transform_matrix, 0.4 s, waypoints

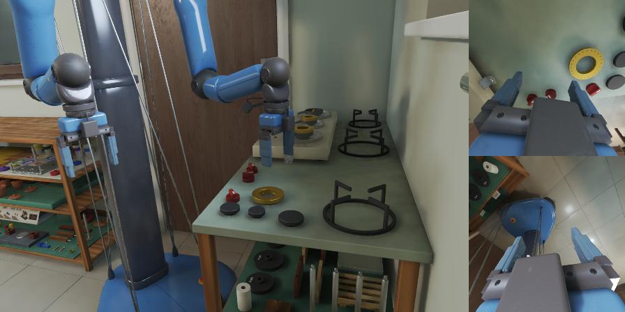R 215 -220 129, 0 0 -100, 0 -100 0, 94. L 449 191 83, 0 1 -100, 9 -100 -1, 94. Base. Camera 1010 -464 384, -71 63 -32, 68 73 -7
right matrix: 1.000 0.000 0.000 0.215 0.000 -1.000 -0.001 -0.220 0.000 0.001 -1.000 0.129; gripper: 0.094
left matrix: 0.996 0.094 -0.005 0.449 0.094 -0.996 0.005 0.191 -0.004 -0.006 -1.000 0.083; gripper: 0.094
base: 0.000 0.000 0.000

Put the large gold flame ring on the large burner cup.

right matrix: 1.000 0.000 0.000 0.215 0.000 -1.000 0.000 -0.220 0.000 0.000 -1.000 0.129
left matrix: 0.996 0.093 -0.002 0.487 0.093 -0.996 -0.002 0.101 -0.002 0.001 -1.000 0.052
